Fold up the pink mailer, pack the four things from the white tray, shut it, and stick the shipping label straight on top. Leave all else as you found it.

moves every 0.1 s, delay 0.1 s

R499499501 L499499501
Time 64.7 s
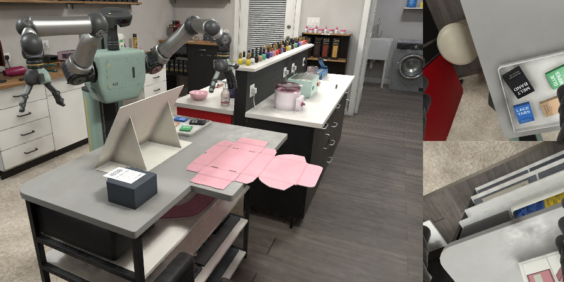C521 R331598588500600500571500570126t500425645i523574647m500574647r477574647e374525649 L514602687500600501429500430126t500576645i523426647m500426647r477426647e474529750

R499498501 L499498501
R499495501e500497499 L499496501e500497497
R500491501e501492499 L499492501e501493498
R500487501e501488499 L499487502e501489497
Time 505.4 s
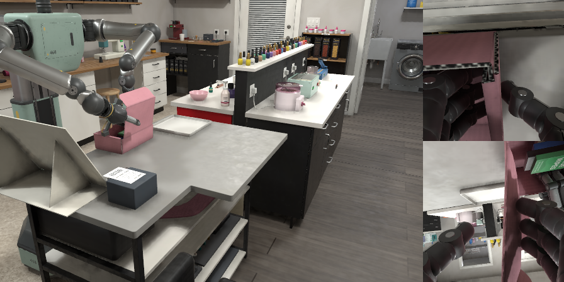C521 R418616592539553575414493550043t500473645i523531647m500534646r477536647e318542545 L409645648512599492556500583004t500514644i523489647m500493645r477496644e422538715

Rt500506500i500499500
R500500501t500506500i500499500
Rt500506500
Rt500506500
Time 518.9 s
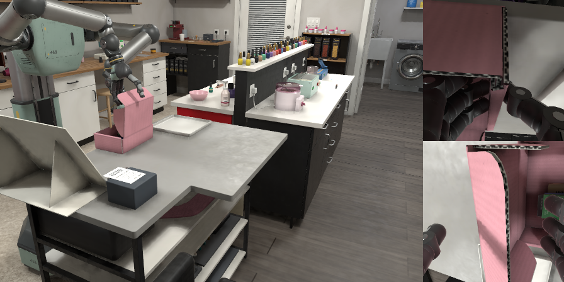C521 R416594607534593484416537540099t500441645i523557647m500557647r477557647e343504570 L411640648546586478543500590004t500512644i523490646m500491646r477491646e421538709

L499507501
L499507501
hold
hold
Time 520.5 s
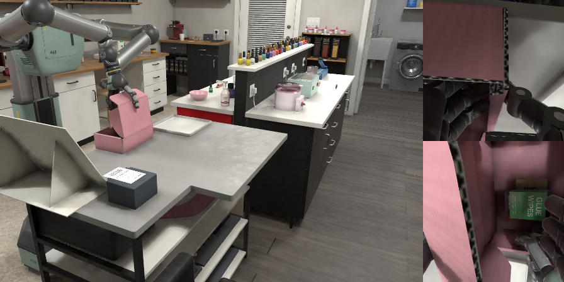C521 R406607618526596488413528542100t500440645i523557647m500557647r477557647e348510572 L411640648547585477544500590004t500512644i523491646m500491646r477491646e421539709

R480499509503500507500t500501500
R482500509504500508500t500501499e499494502
R488500505
R495500502501500502500
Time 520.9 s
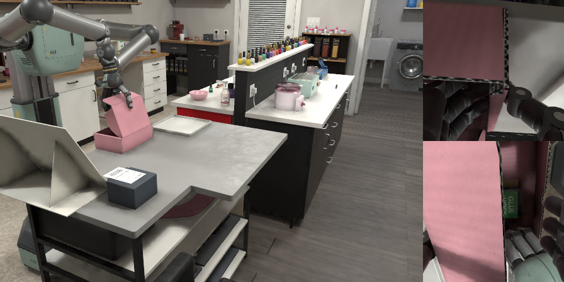C521 R398608622516598492411518543102t500438644i523557647m500557647r477557647e348509573 L411640648547585477544500590004t500512644i523491646m500491646r477491646e421539709

Rt500504500
hold
R499499501t500505501 L499508501t500485493i500507497m500508497r500509497
R496500502500499501500t500505501 L499504501t500495498i500503499m500503499r500503499e499500499
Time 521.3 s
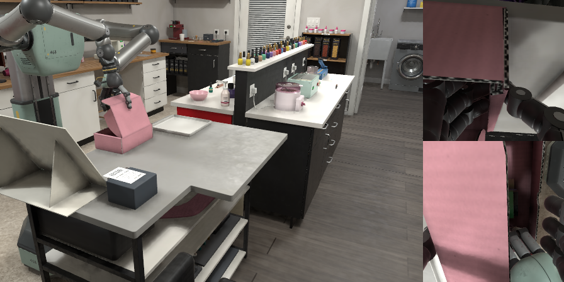C521 R398608622516599493411517543101t500439644i523557647m500557647r477557647e348509573 L411640648547585477544500590004t500512644i523490645m500491646r477491646e421539709

R494500502t500506502 L499500501t500501500i500499500m500499500r500499500e500498500
R495499502 L499500501e501498500
Rt500505501 Li500499500m500499500r500499500
Lt500500499i500498500m500499500
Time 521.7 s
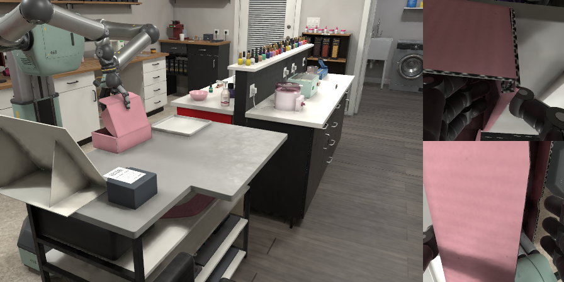C521 R397608622515599493411517542098t500442645i523557647m500557647r477557647e348508572 L411640648546586478544500590008t500514644i523490646m500489646r477488647e421538708

L498497501t500502500i500496500m500497500r500499499
L492487504t500507500i500492500m500492500r500492499e500489496
L485476508t500509500i500492500m500492500r500491499e496472487
R498500500t500501501 L481471511t500508500i500494501m500493501r500492500e491457481
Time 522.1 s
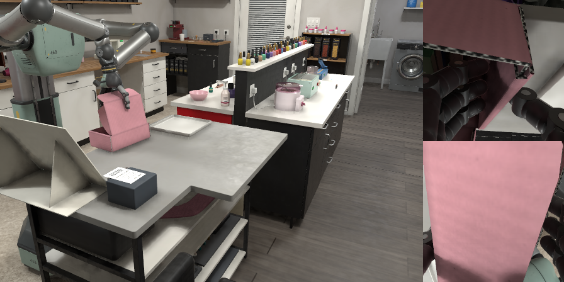C521 R397608622515599493411516542096t500443645i523557647m500557647r477557647e348508572 L408635650546586477544500590018t500520644i523483646m500483646r477482646e420532706

Rt500500501 L483471513502501500500t500503501i500496501r500497501e492460489
Rt500499500 L492474520506506503500e500469517
L502479527510510506500
L508484526510513506500t500499500
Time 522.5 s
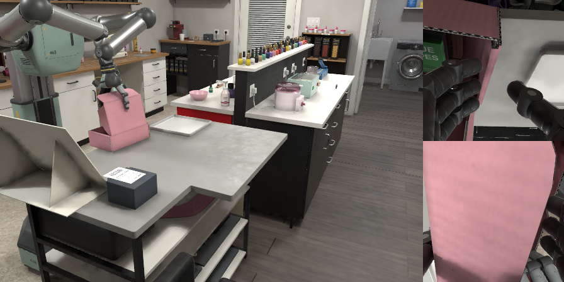C521 R396608622515599493411517542098t500442645i523557647m500557647r477557647e348509572 L405623659540590481553494585025t500523645i523480646m500480647r477479647e419517711

Rt500499500 L509487521509515505500
Rt500499500 L509492514509516504500e505499540
L510494510508517504500
L510495508508517503500
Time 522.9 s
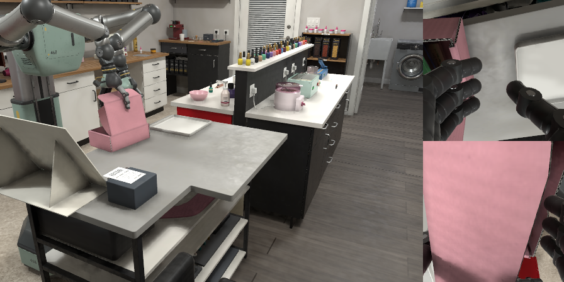C521 R397608622515599493411517542099t500441645i523557647m500557647r477557647e348509572 L409621665531594484570489570025t500522645i523480646m500480647r477479647e421515729

Rt500500499 L511494508507516503500
L511495508507516503500
Rt500500499 L511495509508517503500
L510495509508517503500
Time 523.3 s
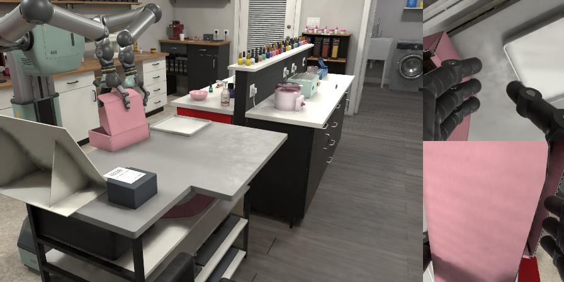C521 R397608622515599493411517542099t500441645i523557647m500557647r477557647e348509572 L414619669523597488586486549025t500522645i523480646m500480647r477479647e420514737

L509495508507515502500
L505497504504510501500
hold
L499499500
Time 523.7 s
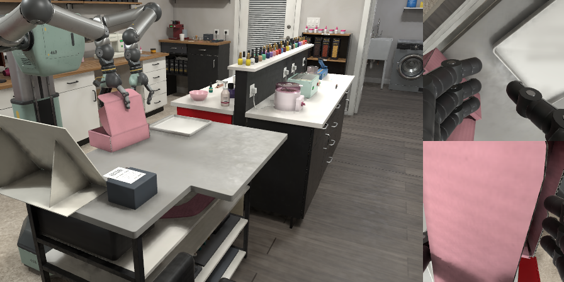C521 R397608622515599493411516542099t500441644i523557647m500557647r477557647e348509572 L416617671519598491593485535025t500522645i523480646m500480647r477479647e420513740

hold
Rt500500501
hold
L499501499498503501500t500503500i500496500m500496500r500497500
L500504496495509502500t500507500i500493500m500492500r500493500
L500506494492513503500t500510500i500490500m500490500r500490500
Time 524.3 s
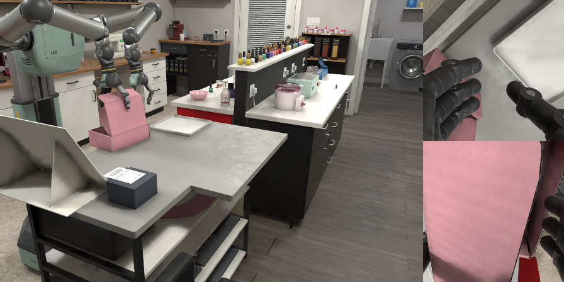C521 R397608622515599493411517542100t500440645i523557647m500557647r477557647e348509572 L416618670517598488594487532027t500523645i523478647m500478647r477478647e420514744

L500507494490515503500t500512500i500488500m500488500r500488500e498513527
Rt500501500 L500507493490515503500t500512500i500488500m500488500r500488500
L500506492490515503500t500513500i500488500m500488500r500488500
Rt500502500 L499507493491515504500t500513500i500488500m500488500r500488500
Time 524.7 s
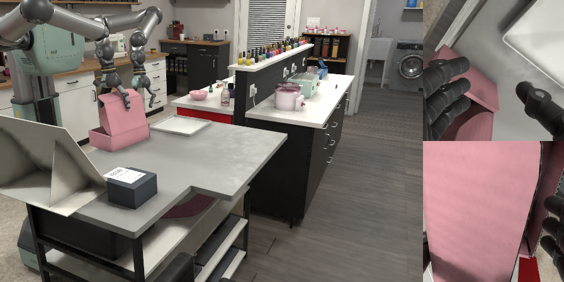C521 R397608622515599493411517542100t500440645i523557647m500557647r477557647e348508572 L416622666507595470599496509056t500537645i523464647m500464647r477464647e419520755

L500506493490515504500t500513500i500488500m500488500r500488500
L500506493490515503500t500513500i500488500m500488500r500488500
L500507493490515503500t500513500i500488500m500488500r500488500
L500507493490515503500t500514500i500488500m500488500r500488500
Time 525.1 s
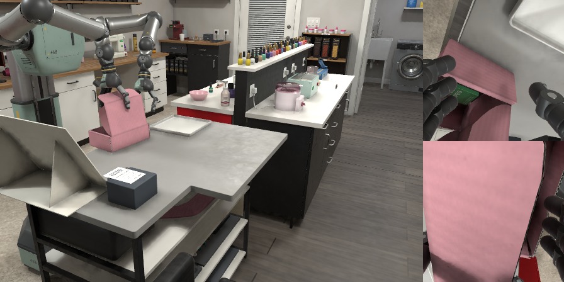C521 R397608622515599493411517542099t500441645i523557647m500557647r477557647e348508572 L417624664495591458599500489081t500549645i523451647m500451647r477451647e418527762

L501506492490515503500t500512500i500488500m500488500r500488500
L501506492490515503500t500513500i500488500m500488500r500488500
L500507492491515504500t500512500i500488500m500489500r500489500
L500507492491514504500t500513500i500489500m500492500r500489500
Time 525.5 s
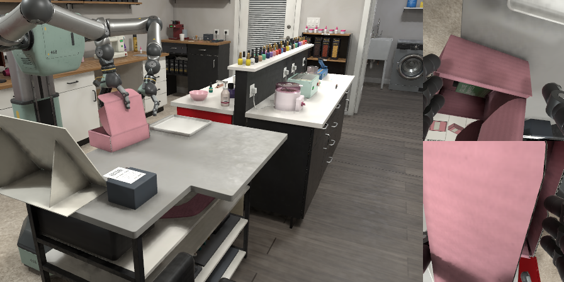C521 R397608622515599493411517542099t500441645i523557647m500557647r477557647e348508572 L417628660478582448593503465113t500566646i523435647m500435647r477435647e418532763

L500506492490514503500t500511499m500493500
L500507492490515503500t500507499i500495499m500494499r500495499e506508487
L500507492491515503500i500498500
L499505493493511502500t500501500
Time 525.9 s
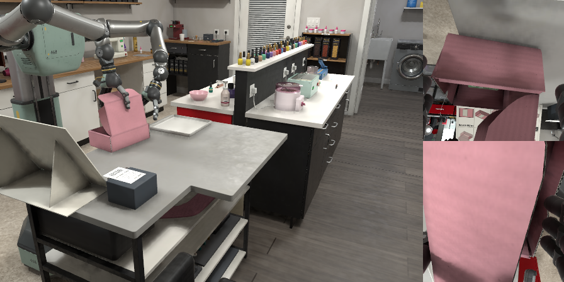C521 R397608623515599493411517542099t500441645i523557647m500557647r477557647e348509572 L417631656462573443583501445126t500576645i523427647m500427647r477427647e419535758

L499502497496505501500m500499500r500499500
hold
hold
hold
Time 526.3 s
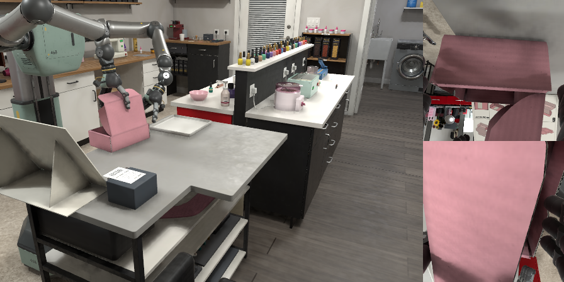C521 R397608623515599493411517542099t500441645i523557647m500557647r477557647e348508572 L417632655458570442581499441126t500576645i523426647m500426646r477426646e420537757

L499499499
hold
L499499498
hold
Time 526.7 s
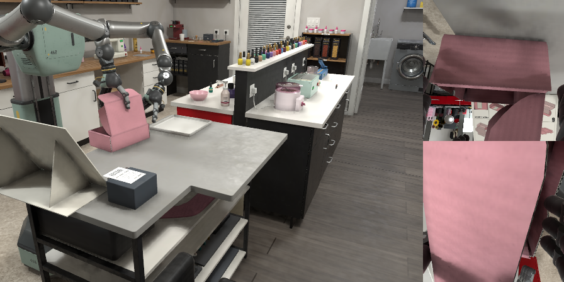C521 R397608622515599493411517542099t500441645i523557647m500557647r477557647e348509572 L417632655458570442581499441126t500576645i523426647m500426647r477426646e420537757

L498499499
hold
Rt500500499
Rt500500499
Rt501500500 Lt500504498i500495498m500495498r500495498
Lt500513492i500486493m500486493r500486493
Lt500522484i500479487m500478487r500478487
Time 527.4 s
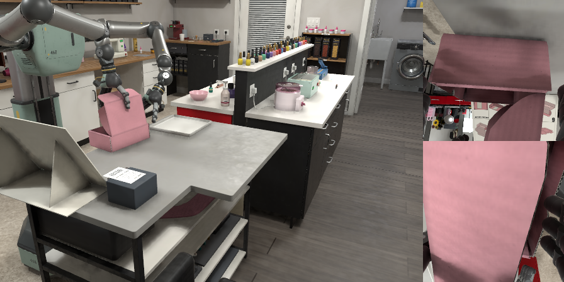C521 R397608622515599493411517542099t500441644i523557647m500557647r477557647e348509572 L417632655458570442581499441126t500579643i523422645m500421645r477421645e420537756

Lt500523482i500477484m500477484r500477484
Lt500518485i500483487m500483487r500483487
hold
Lt500505495r500496497
